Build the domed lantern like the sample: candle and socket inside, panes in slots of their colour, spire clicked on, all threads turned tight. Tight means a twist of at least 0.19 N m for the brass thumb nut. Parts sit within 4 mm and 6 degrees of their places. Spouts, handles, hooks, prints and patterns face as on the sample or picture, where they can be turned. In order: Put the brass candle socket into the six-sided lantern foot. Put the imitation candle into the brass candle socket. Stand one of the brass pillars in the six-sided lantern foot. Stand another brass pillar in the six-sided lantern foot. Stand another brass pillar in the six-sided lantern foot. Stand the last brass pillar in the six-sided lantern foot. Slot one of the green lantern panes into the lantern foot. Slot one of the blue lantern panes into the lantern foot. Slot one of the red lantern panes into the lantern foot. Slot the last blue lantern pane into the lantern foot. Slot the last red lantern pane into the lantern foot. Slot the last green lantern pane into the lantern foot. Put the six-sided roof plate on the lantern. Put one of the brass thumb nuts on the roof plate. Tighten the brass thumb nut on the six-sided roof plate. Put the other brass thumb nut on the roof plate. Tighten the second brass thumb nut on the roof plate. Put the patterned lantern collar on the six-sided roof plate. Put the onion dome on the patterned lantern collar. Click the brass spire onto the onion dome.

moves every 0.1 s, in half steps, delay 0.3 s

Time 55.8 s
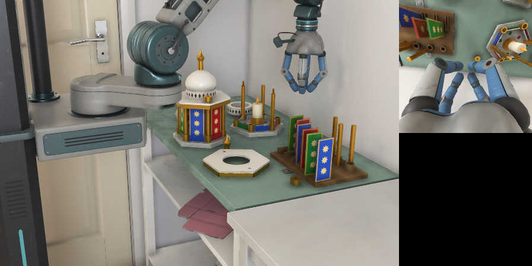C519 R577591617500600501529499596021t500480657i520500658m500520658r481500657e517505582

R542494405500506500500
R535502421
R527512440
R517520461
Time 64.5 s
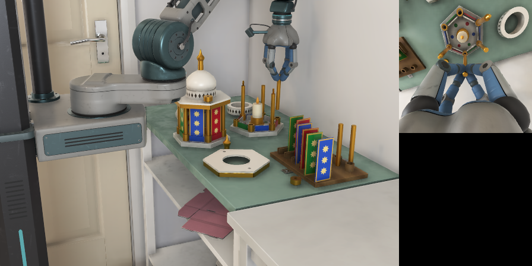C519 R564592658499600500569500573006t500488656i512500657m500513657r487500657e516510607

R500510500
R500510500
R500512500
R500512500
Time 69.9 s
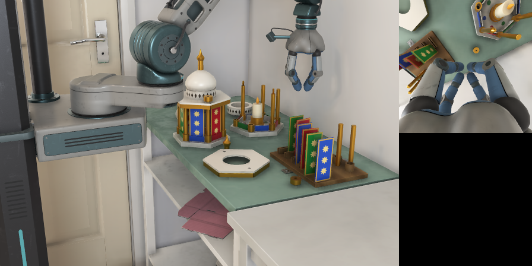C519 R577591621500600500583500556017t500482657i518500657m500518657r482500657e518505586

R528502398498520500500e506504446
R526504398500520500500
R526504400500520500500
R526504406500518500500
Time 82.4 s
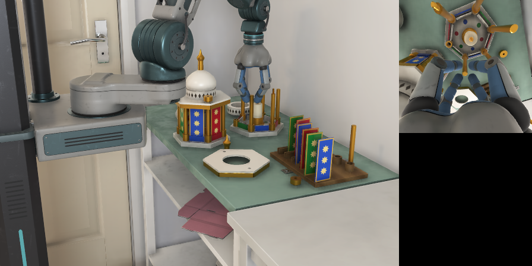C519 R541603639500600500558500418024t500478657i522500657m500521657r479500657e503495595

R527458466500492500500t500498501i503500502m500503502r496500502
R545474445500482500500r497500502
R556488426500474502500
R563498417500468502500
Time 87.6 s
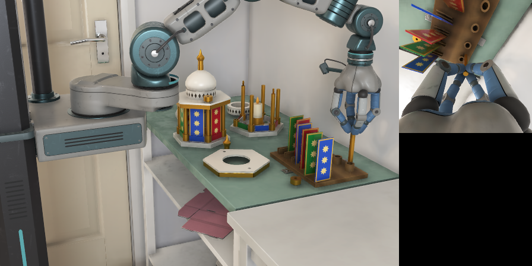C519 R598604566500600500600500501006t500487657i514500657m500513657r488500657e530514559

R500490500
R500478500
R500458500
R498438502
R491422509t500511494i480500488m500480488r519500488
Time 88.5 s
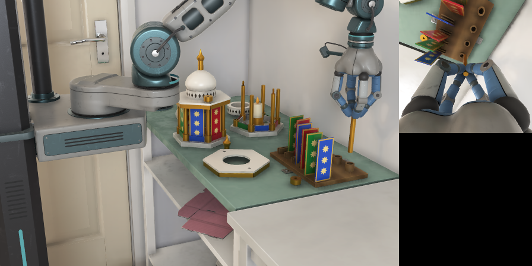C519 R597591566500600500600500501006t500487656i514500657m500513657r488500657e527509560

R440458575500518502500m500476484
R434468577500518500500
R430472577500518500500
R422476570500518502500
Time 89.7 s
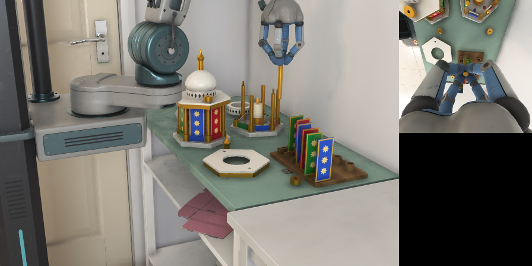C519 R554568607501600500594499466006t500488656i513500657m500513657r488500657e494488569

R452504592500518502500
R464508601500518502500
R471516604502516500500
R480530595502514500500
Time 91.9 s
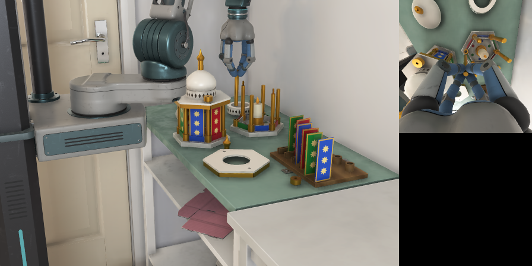C519 R530587652500600500581500441006t500488656i513500657m500513657r488500657e495492597

R502510502m501476484
R502510502m501476484
R502510500m501476484
R500510500m501476484
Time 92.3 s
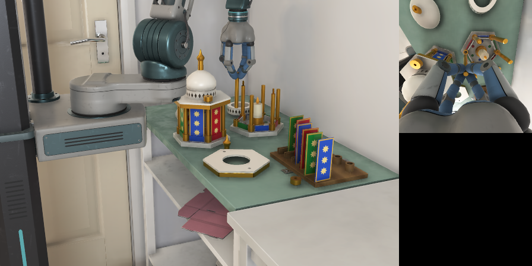C519 R531589653500600500581500441006t500488656i513500657m500513657r488500657e496492597

R500510500m501476484
R500510500m502476484
R500512500m502476484
R500512498m502476484
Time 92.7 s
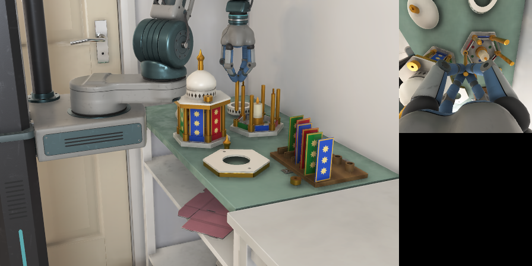C519 R531591653500600500581500441006t500488656i513500657m500513657r488500657e497493598

R500510498t500513493m502476484
R500510500m502476484
R500510500m502476484
R498510500m502476484
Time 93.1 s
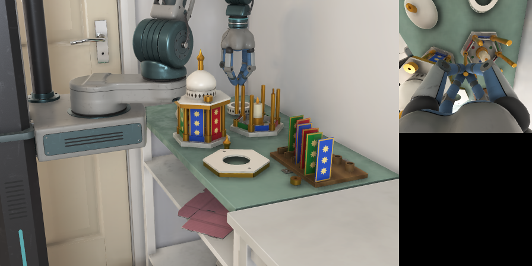C519 R531594653500600500581500441006t500488656i513500657m500513657r488500657e497494599

R500510500m502476484
R500512500m502476484
R500512500m502476484
R500510500m502476484
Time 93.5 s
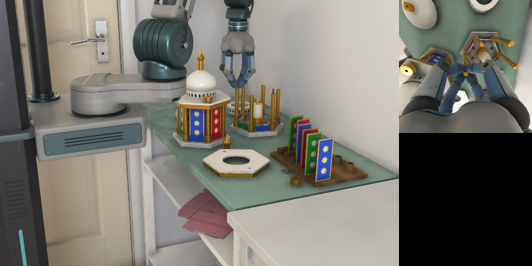C519 R531596653500600500581500441006t500487656i513500657m500513657r488500657e498494600

R500510500m502476484
R500510500m502476484
R500510500m502476484
R500510500m502476484
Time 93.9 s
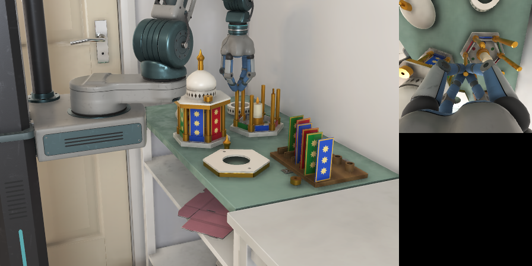C519 R531598653500600500581500441006t500487656i513500657m500513657r488500657e498495601

R500512500m502476484
R500512500m502476484
R500510500m502476484
R500510498m502476484
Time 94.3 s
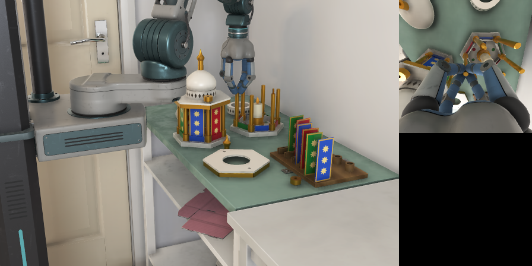C519 R531601653500600500581500441006t500487656i513500657m500513657r488500657e499495602

R500510498m502476484
R500510500m502476484
Rm502476484
R500506500m502476484
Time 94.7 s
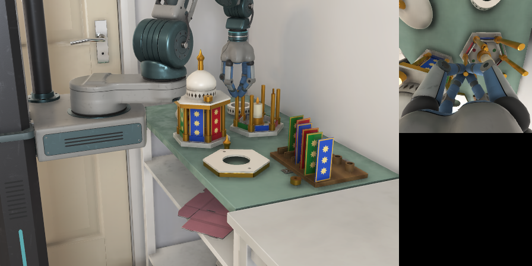C519 R531603653500600500581500441006t500487656i513500657m500513657r488500657e499496603

Rm502476484
Rm502476484
Rm502476484
Rt500507497i487500493m501487493r512500494
R500502500t500499500i501500500m500500501r499500500
R500500500t500498500i502500500m500502500r498500500
Rt500496500i504500500m500504500r496500500
Rt500493500i507500500m500508499r492500500
Rt500492500i508500500m500509499r491500500
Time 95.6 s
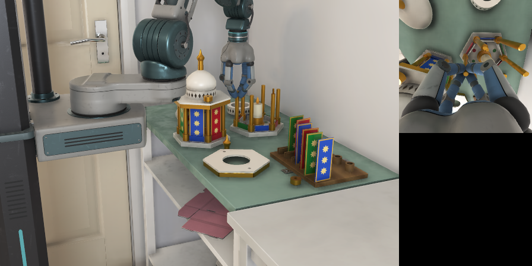C519 R531603653500600500581500441009t500486657i515500657m500514658r487500657e500496603

Rt500495500i505500500m500506500r494500500
hold
Rt500500501m500500501
hold
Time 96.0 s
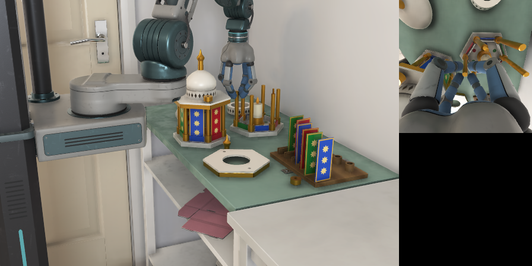C519 R531604653500600500581500441023t500479657i522500657m500521657r479500657e500496603

hold
hold
hold
hold
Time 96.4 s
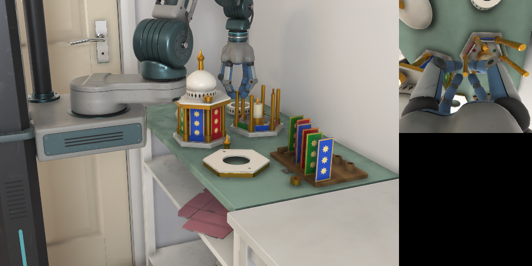C519 R531604653500600500581500441025t500478658i522500657m500523658r478500657e500496603

hold
hold
hold
hold
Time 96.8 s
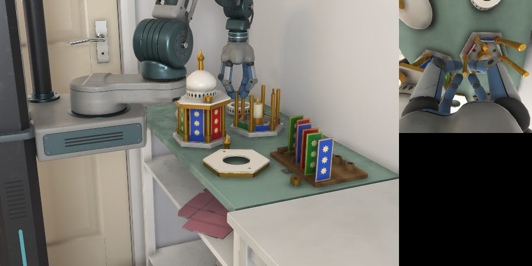C519 R531604653500600500581500441025t500478658i522500657m500522658r478500657e500496603

R500490500
R500478500
R500460500
R502448496
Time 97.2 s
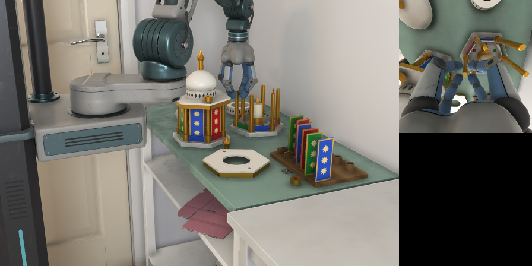C519 R531603653500600500581500441025t500478658i522500657m500522658r478500657e500496603

R512448481500502500500
R521456462498506500500
R535470437498514500500e502492450
R545486419498520500500
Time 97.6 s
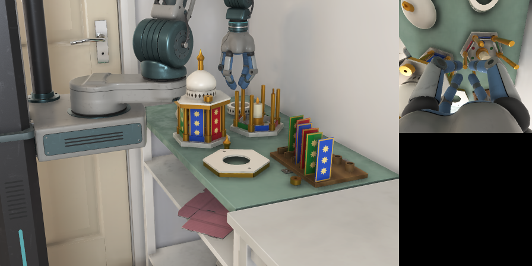C519 R531595652500600500581500441025t500478658i522500657m500522658r478500657e498494600

R552498408498522500500
R554504408498524500500
R556508408498526498500
R556512406498526498500
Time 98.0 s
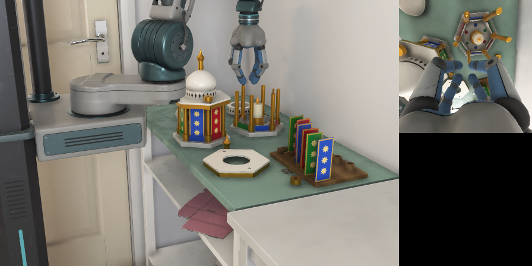C519 R539589638500600499573499432025t500478658i522500657m500522658r478500657e498492590

R554512406498524498500
R554510406498524498500
R554506408498524498500
R551504414498522498500
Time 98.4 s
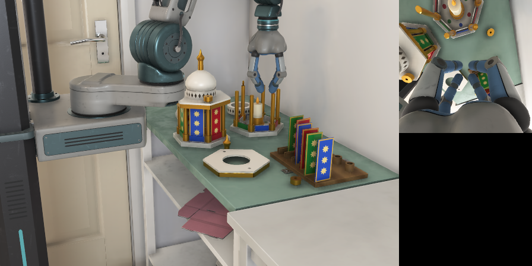C519 R551591618501600498560498420025t500478658i522500657m500522658r478500657e500491581

R542504425498516498500
R535506441498510498500
R523510460
R514514477e511510487
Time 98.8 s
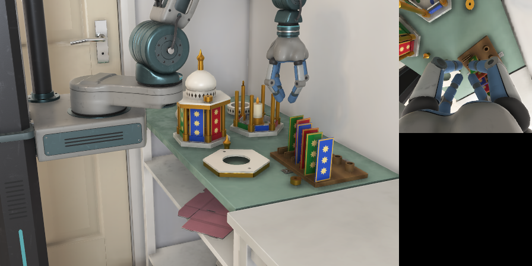C519 R562593599502600497546496411025t500478658i522500657m500522658r478500657e504492574

R507512491
R502510496
hold
R500504500
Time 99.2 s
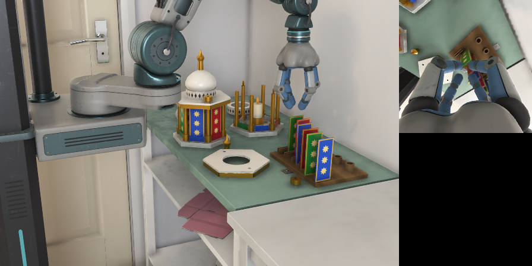C519 R567595591502600496543495410025t500478658i522500657m500522658r478500657e507494570

R500502500
hold
hold
hold
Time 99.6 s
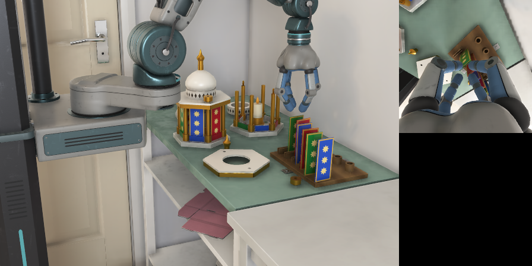C519 R567596591502600496543495410025t500478658i522500657m500522658r478500657e508494570

hold
Rt500507500i504500499m500496500r496500499
Ri506500500r494500500
Rt500507500i507500501m500496500r493500501
Ri508500502m500496500r492500502
Ri509500502m500496500r492500502
Ri508500501m500496500r492500501
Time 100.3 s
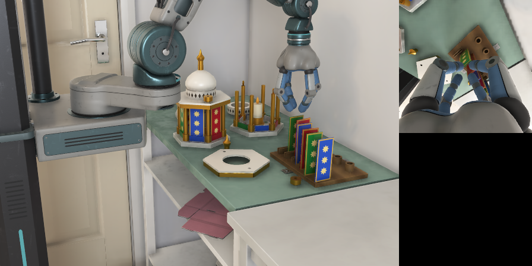C519 R567596591502600496543495410018t500483658i525500657m500520658r475500657e508495570

Ri507500501m500497500r493500501
Ri507500501r493500501
Ri507500501r493500501
Ri507500500r493500500
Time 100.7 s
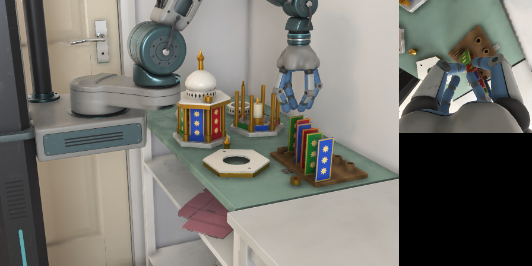C519 R567596591502600496543495410010t500486658i534500659m500516658r467500659e508495570

Ri507500500r494500500
Ri507500500r494500500
Ri505500499r496500499
Ri507500500r493500500
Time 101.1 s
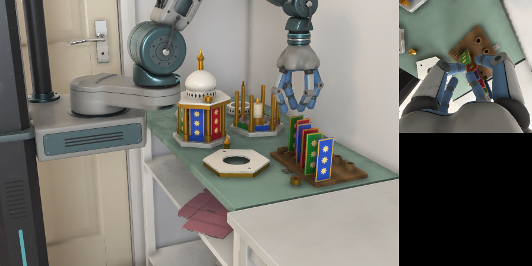C519 R567596591502600496543495410009t500486658i542500660m500514658r459500660e508495570

Ri507500500r493500500
Ri508500500r492500500
Ri507500499r493500499
Ri507500499r493500499
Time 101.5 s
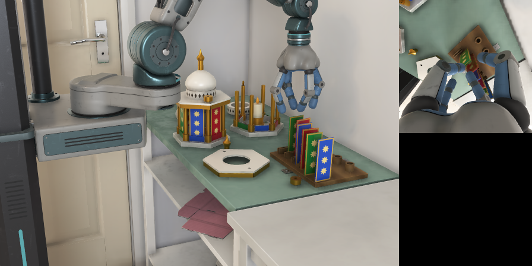C519 R567596591502600496543495410009t500486658i549500659m500514658r453500659e508495570

Ri507500499r493500499
Ri507500499r493500499
Rr494500499
hold
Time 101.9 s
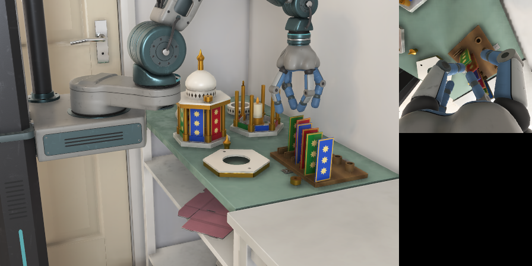C519 R567596591502600496543495410009t500486658i557500659m500514658r444500659e508495570

hold
R500508500
R500516500
R500522500500502500500
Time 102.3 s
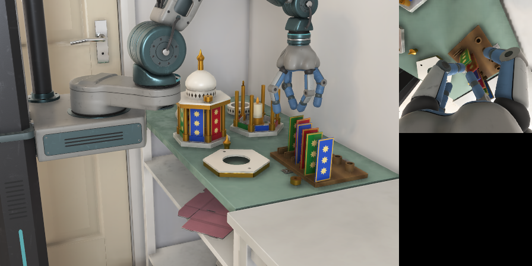C519 R567596591502600496543495410009t500486658i564500658m500514658r437500658e508495570

R500524500
R498522500
R498516502
R498512504
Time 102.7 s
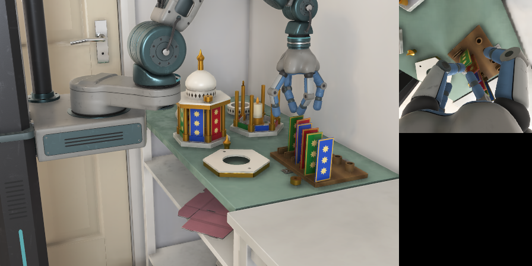C519 R567599591502600496543495410009t500486658i564500658m500514658r436500657e509495570

R498510504
R498508504
hold
R500502502
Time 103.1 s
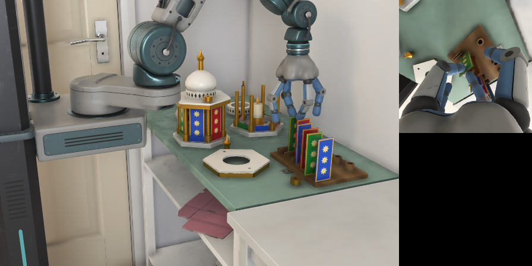C519 R566603591502600496542495410009t500486658i564500658m500514658r436500657e511496571

hold
hold
hold
hold
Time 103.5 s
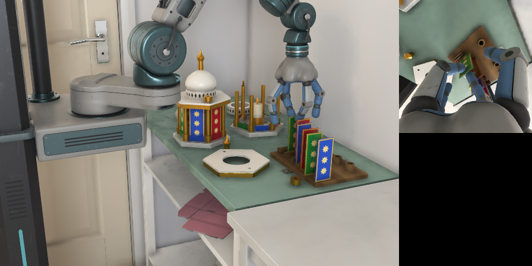C519 R566604592502600496542495410009t500486658i564500658m500514658r436500657e511497572

Rt500504500m500496499
hold
Rm500496499
Rm500496499
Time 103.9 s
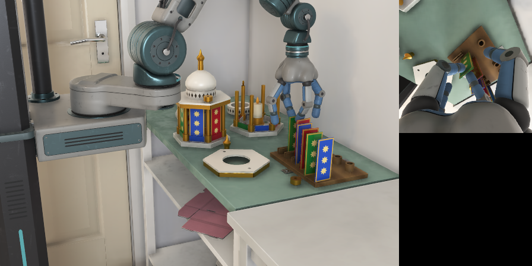C519 R566604592502600496542495410009t500486658i564500658m500514658r436500657e511497572

hold
Rt500502499m500496499
Rt500503499m500495499
Rt500504498
Rm500494498
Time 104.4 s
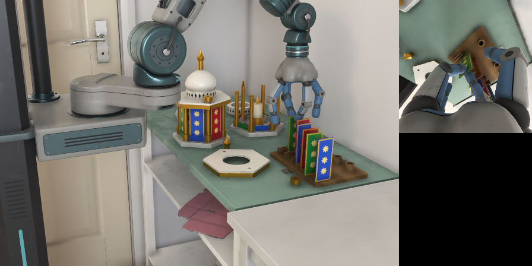C519 R566604592502600496542495410001t500489658i564500658m500510657r436500657e511497572

Rt500505498m500494497
Rt500505497m500496497
hold
R500498500
R500490500
R500478502
R498460502
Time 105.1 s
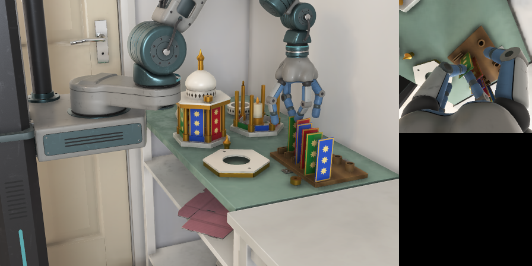C519 R566604592502600496542495410000t500491657i564500658m500509657r436500657e511497572

R498442504500498500500
R498430506500492500500
R495428512500484502500
R491438517500474502500
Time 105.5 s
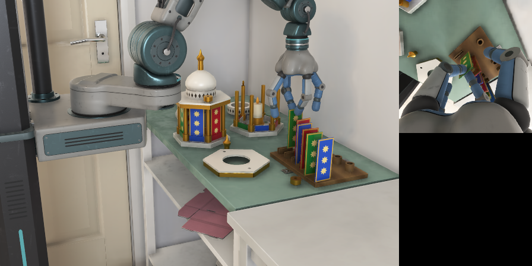C519 R566598592503600496543495410000t500491657i564500658m500509657r436500657e509495571

R488450523500466502500
R486462529500464502500
R485470533500464502500
R483476537500464502500
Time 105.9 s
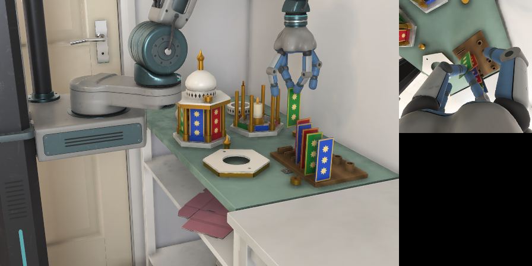C519 R565584595503600496555496417000t500491657i564500658m500509657r436500657e503491570

R481480539500464504500
R481486541500464502500
R480490543500464502500
R478492544500464502500
